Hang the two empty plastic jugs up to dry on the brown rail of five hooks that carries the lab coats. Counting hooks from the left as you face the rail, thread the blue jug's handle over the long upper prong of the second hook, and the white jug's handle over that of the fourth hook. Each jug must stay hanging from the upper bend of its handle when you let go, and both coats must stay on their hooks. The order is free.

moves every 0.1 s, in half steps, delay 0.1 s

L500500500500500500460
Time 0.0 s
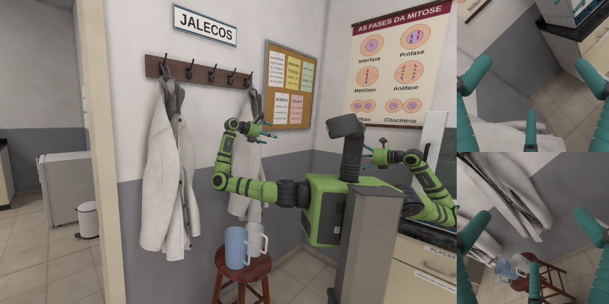C511 R666551516438516577578506562102e733601451 L557527522593523527526508404102e495580484

L498504501497496502460
L494510502491488504460
L491518504484480509460
L488524504478474511482
L485530504475468514500
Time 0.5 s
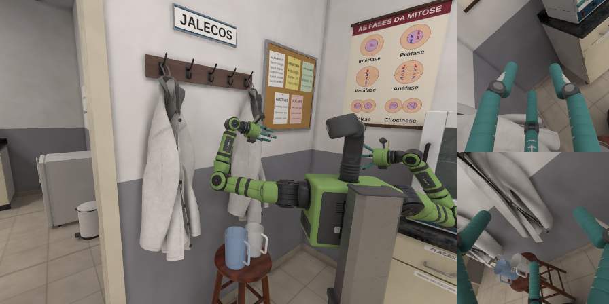C511 R666552516438516577578506562102e733601451 L556529523591526532531505405047e493579482

L482534506474466512500
L479536506474464512500
L478540504474462512500
L477544502472462513500
L477546500474462512500
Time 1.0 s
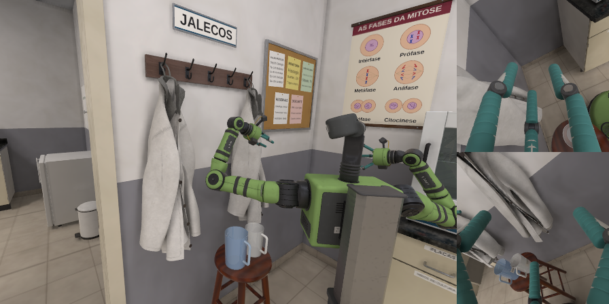C511 R666551516438516577578506562102e733601451 L552537524576543548557490418045e489576474

L476548501473462510500
L474552499474460509500
L473554498474460509500
L472558496474460509500
L471560494474460509500
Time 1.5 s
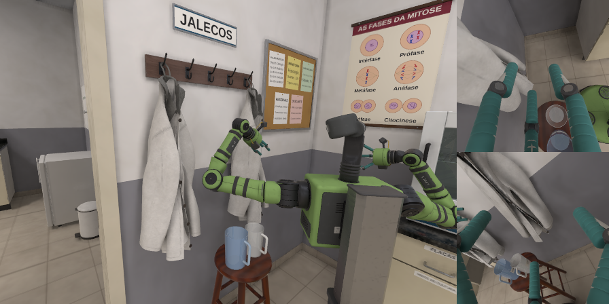C511 R666551516438516577578506562102e733601451 L547547524559558557577482439045e486573466

L470562493475460506500
L470564493476460508500
L468566491476460508500
L468566491476460508500
L467568490475458506500
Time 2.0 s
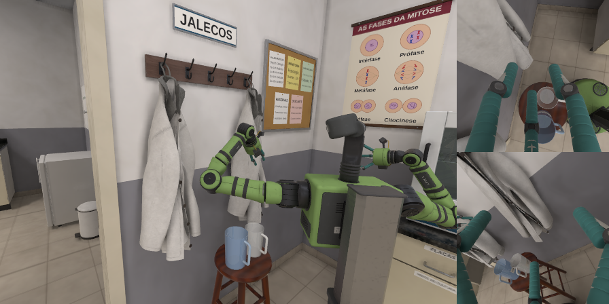C511 R666551516438516577578506562102e733601451 L540562522534573559594478472045e484572458

L467568490476458505500
L466570488476458505500
L468570487478460507500
L466570485478460507500
L468568487478458507500
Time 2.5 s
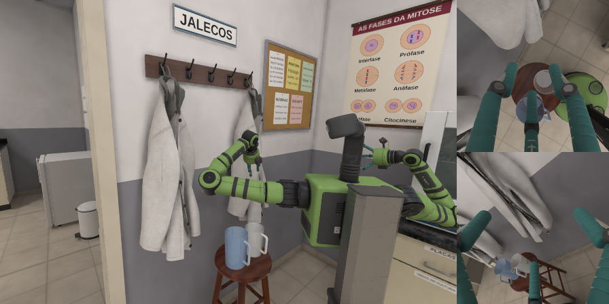C511 R666551516438516577578506562102e733601451 L533577520513584553598480507045e483570452

L469568486478458507500
L469568486476458508500
L470570483476458508500
L468568484478458507500
L470568483478458507500
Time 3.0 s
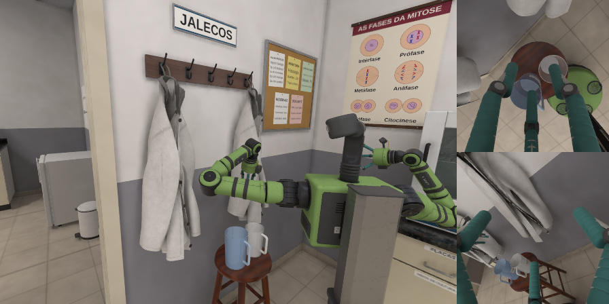C511 R666551516438516577578506562102e733601451 L526592517494592538591490540045e483571453

L470566483478458507500
L471564482478458507500
L471562482477458510500
L472562483477460510500
L472560483477460510500
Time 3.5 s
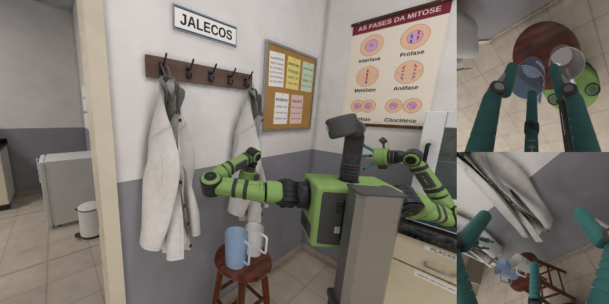C511 R666551516438516577578506562102e733601451 L519607513479596518574503567045e483573456

L472558486477460510500
Re500500500 L475552486478462511500e506514525
L479546488480466510500e505504524
Re498502501 L480538490483470510500e504492519
Re500502503 L482536489483470510500e506490518
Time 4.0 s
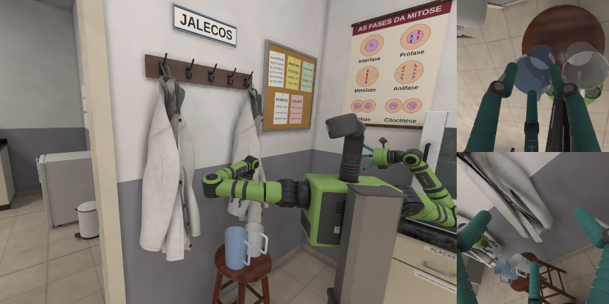C511 R666551516438516577578506562102e733601451 L514618510470595495551520583045e485577462

L480536487483470510500e506488521
Re498500501 L479536486481468512500e507488522
Re500500503 L478538484478466514500e509486526
L477538482476464515500e513488530
Re501498502 L478536481476464518500e512488533
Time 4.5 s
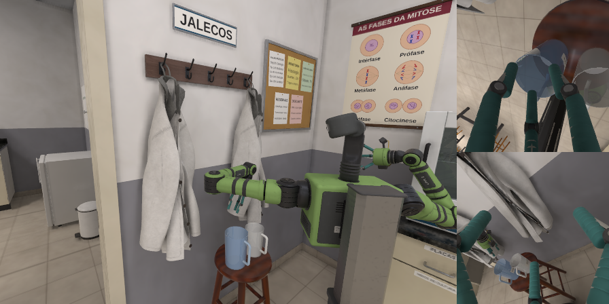C511 R666552516438516577578506562102e732602451 L510626507466590474528536589045e486575466

L480534480476466518500e514490532
L481530482478468517500e514494532
L484524485481472514500e512494526
L489520488487476512500
L493514490490484510500
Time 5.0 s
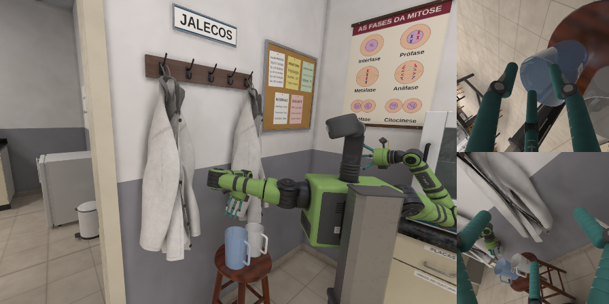C511 R666551516438516577578506562102e733602451 L505633503465579450500553585045e489573473

hold
L498502497
hold
L500500500500500500500
hold
L499508498
L494526492
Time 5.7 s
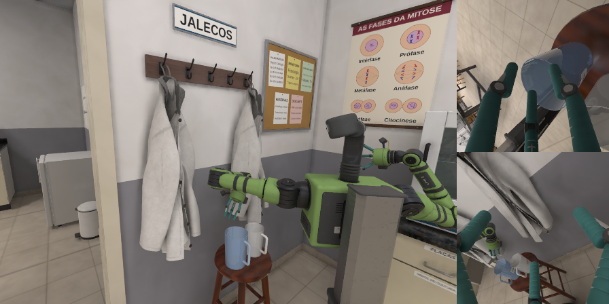C511 R666551516438516577578506562102e732602451 L505634502465576446494556583045e490573475

L489542486500498500500
L486554481
L483556480
L483558480
L486554481
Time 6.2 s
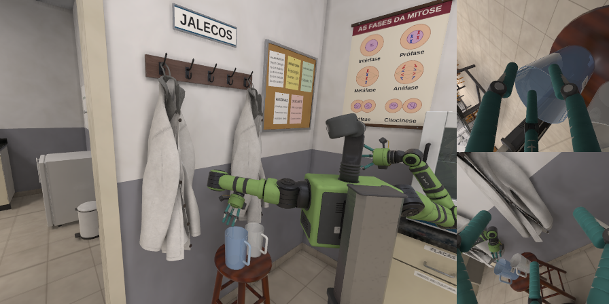C511 R666551516438516577578506562102e732602451 L502643500466576445493556583045e489576474

L491550484
L494544489
L497542492
L498534494
L499522496
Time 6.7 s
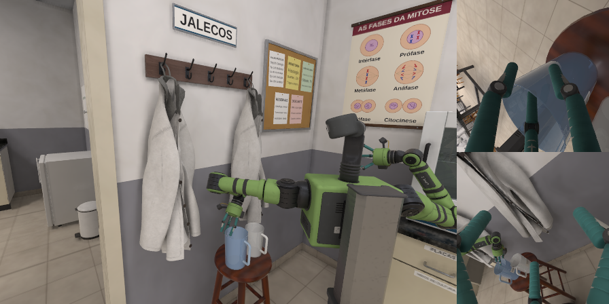C511 R666551516438516577578506562102e732602451 L500654496466576445493556583045e489578473

hold
hold
hold
L500500500500500500460
L500500500500500500460
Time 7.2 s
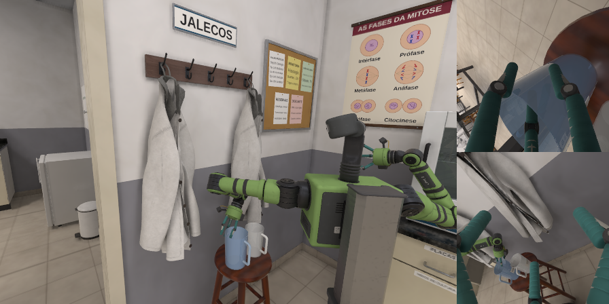C511 R666551516438516577578506562102e732602451 L500656496466576445493556583045e489579474

L500500500500500500460
L500500500500500500469
L500500500
hold
hold
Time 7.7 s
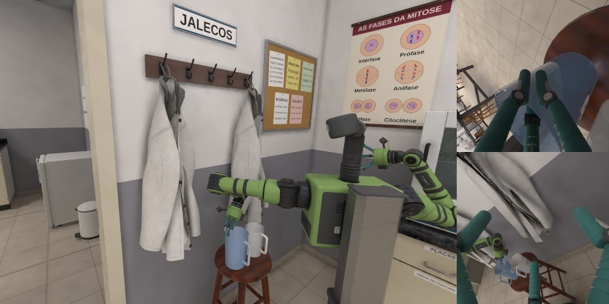C511 R666551516438516577578506562102e732602451 L500656496466577445493556582009e489579474

L497502500501500502500
hold
hold
hold
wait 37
R500498500 L498500501e501492504
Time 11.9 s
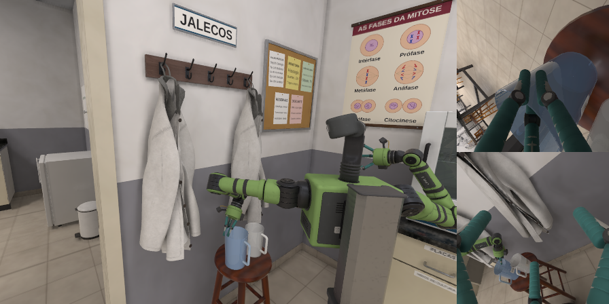C511 R666551516438516577578506562102e732602451 L500656496467577445493556583009e489579473

R500492500 L498494501e502486506
R500482500e502480496 L498484501e501478504
R498472501e502468496 L500470500e501470502
R500460500e500458497 L502458499e500460500
R499450498e502448499 L502446499e499450498
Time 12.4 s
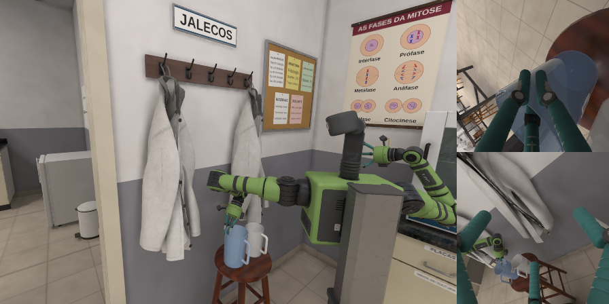C511 R666548516438516577578506562102e733599451 L500653496466577446493556583009e489576474

R500438500e504436502 L500438500e498446497
R500438500e504436502 L500438500e498446497
R500444500e503442500 L500444500e499450498
R500452500e500452500 L500450500e500452500
R500452500e500454500 L500452500e500452500
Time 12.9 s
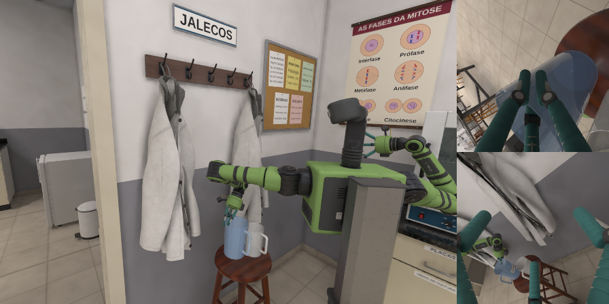C511 R666535516438516577578506562102e733586451 L500640496466577446493555583009e489565473

R500454500e498456501 L500452500e501452502
R500450500e500452500 L500450500e500452500
R500452500e499452498 L500450500e501450502
R500448500e499448498 L502448499e501448502
R502448499e500448500 L502448499e501444502
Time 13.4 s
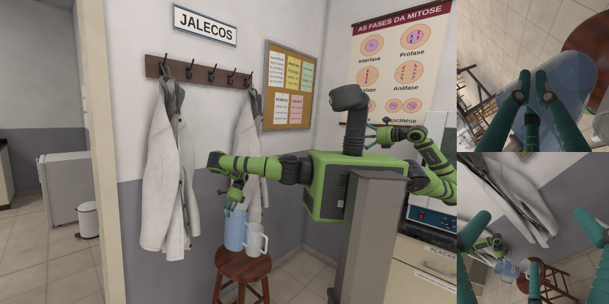C511 R666525516438516577578506562102e733575451 L500629496466577446493556583009e489554473

R502448499e500450500 L501448502e500450500
R500448500e500448500 L501448502e500450500
R500448500e500448500 L500446500e500448500
R500450500e500450500 L499450498e500448500
R500452500e500452500 L500450500e500450500
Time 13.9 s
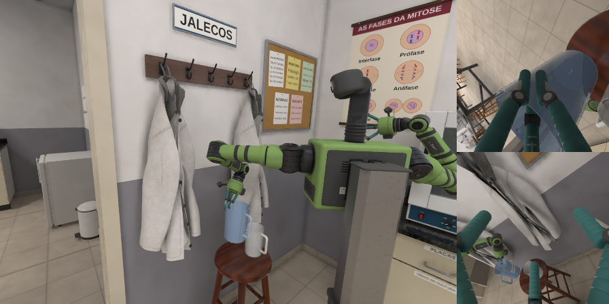C511 R666514516438516577578506562102e733564451 L500619496466577446493556583009e489543473

R500452500e500452500 L500452500e500452500
R500452500e500452500 L500452500e501452502
R500452500e500452500 L500452500e500452500
R500452500e500454500 L500452500e500452500
R500452500e498454501 L500452500e500452500
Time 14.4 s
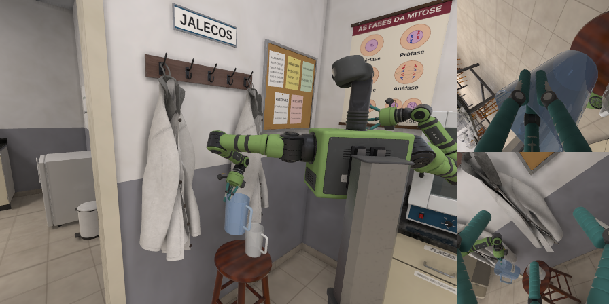C511 R666503516438516577578506562102e733553451 L500608496466577446493556583009e489532473

R500452500e497454500 L500452500e501450502
R500456500e496458498 L500456500e502448503
R500464500e496466498 L501462502e502454506
R500476500e497478500 L502474499e502468503
hold
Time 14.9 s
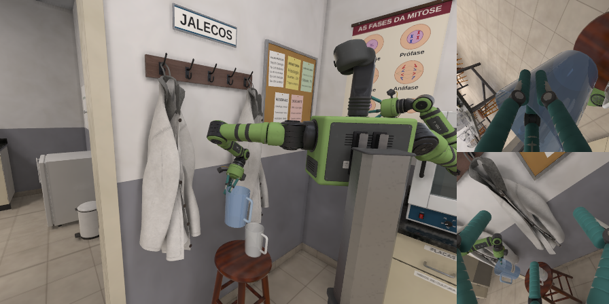C511 R666493516438516577578506562102e733543451 L500598496466577446493556583009e489521474

hold
hold
L499476518500508497500
L498452537504518495500
R502498499 L498424557507528492500
L495410564507532492500
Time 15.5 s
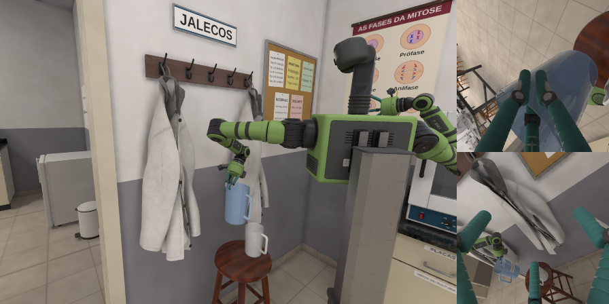C511 R666492516438516577578506562102e733542451 L500594498465578448497555583009e489518474

L495396571508536494500
L495388574510540493500
L498382574510542493500
L498382571510542493500e505456504
L498380567511540494500e508444504
